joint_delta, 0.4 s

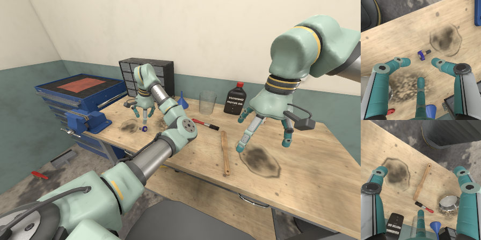R joints 111 24 -82 99 -115 129 123, 445 -76 1131, 0 0 -100, 0 100 0, 142, tips 0 -82 147, 71 41 147, -71 41 147. L joints 77 -14 54 90 -26 -141 -96, 519 419 1014, -1 24 -97, -16 96 24, 51, tips 0 34 146, 29 -17 146, -29 -17 146. Torso joints 347. Camera 107 34 1396, 74 31 -60, 38 -92 0

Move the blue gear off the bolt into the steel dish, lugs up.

R502511498507501501494500 L475503486510540492412501t500500500i500500500m500500500
